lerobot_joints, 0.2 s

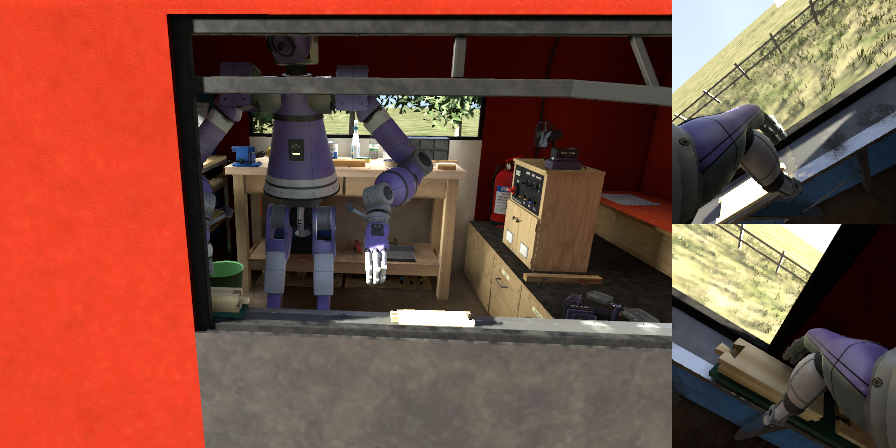R joints 18 40 -37 99 18 -49 42, 423 -202 808, 0 10 -99, 100 3 0, 85, tips 15 -4 125, 21 97 126, 4 97 125, -13 97 122. L joints 11 45 -27 106 18 -54 39, 402 261 833, 0 0 -100, -100 -1 0, 68, tips 15 -5 124, 21 -88 125, 4 -88 125, -13 -89 122. Torso joints 532. Base. Camera 1514 230 1293, -96 -6 -28, -7 100 1
{"right_j1.pos": 18.3, "right_j2.pos": 40.1, "right_j3.pos": -36.5, "right_j4.pos": 98.7, "right_j5.pos": 18.2, "right_j6.pos": -49.1, "right_j7.pos": 42.4, "right_grip.pos": 89, "right_thumb_x.pos": 14.8, "right_thumb_y.pos": -3.8, "right_thumb_z.pos": 124.5, "right_index_x.pos": 21.0, "right_index_y.pos": 96.5, "right_index_z.pos": 125.8, "right_middle_x.pos": 4.4, "right_middle_y.pos": 96.8, "right_middle_z.pos": 125.2, "right_ring_x.pos": -12.9, "right_ring_y.pos": 97.1, "right_ring_z.pos": 121.8, "left_j1.pos": 10.8, "left_j2.pos": 45.3, "left_j3.pos": -27.4, "left_j4.pos": 106.3, "left_j5.pos": 17.7, "left_j6.pos": -54.2, "left_j7.pos": 39.5, "left_grip.pos": 71, "left_thumb_x.pos": 15.2, "left_thumb_y.pos": -5.0, "left_thumb_z.pos": 124.3, "left_index_x.pos": 21.1, "left_index_y.pos": -88.3, "left_index_z.pos": 125.5, "left_middle_x.pos": 3.6, "left_middle_y.pos": -88.1, "left_middle_z.pos": 125.3, "left_ring_x.pos": -13.0, "left_ring_y.pos": -88.8, "left_ring_z.pos": 121.6, "t1.pos": 531.8, "forward.pos": 0.0, "left.pos": 0.0, "turn_left.pos": 0.0}

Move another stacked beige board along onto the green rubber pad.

{"right_j1.pos": 16.4, "right_j2.pos": 39.4, "right_j3.pos": -35.6, "right_j4.pos": 97.7, "right_j5.pos": 14.7, "right_j6.pos": -44.8, "right_j7.pos": 43.5, "right_grip.pos": 89, "right_thumb_x.pos": 14.9, "right_thumb_y.pos": -3.4, "right_thumb_z.pos": 124.5, "right_index_x.pos": 20.9, "right_index_y.pos": 96.7, "right_index_z.pos": 125.8, "right_middle_x.pos": 4.5, "right_middle_y.pos": 97.0, "right_middle_z.pos": 125.2, "right_ring_x.pos": -12.9, "right_ring_y.pos": 97.2, "right_ring_z.pos": 121.8, "left_j1.pos": 10.8, "left_j2.pos": 45.3, "left_j3.pos": -27.4, "left_j4.pos": 106.4, "left_j5.pos": 17.7, "left_j6.pos": -54.2, "left_j7.pos": 39.5, "left_grip.pos": 71, "left_thumb_x.pos": 15.2, "left_thumb_y.pos": -4.8, "left_thumb_z.pos": 124.3, "left_index_x.pos": 21.0, "left_index_y.pos": -88.4, "left_index_z.pos": 125.5, "left_middle_x.pos": 3.6, "left_middle_y.pos": -88.9, "left_middle_z.pos": 125.3, "left_ring_x.pos": -13.0, "left_ring_y.pos": -89.2, "left_ring_z.pos": 121.6, "t1.pos": 531.8, "forward.pos": 0.0, "left.pos": -0.2, "turn_left.pos": 0.0}
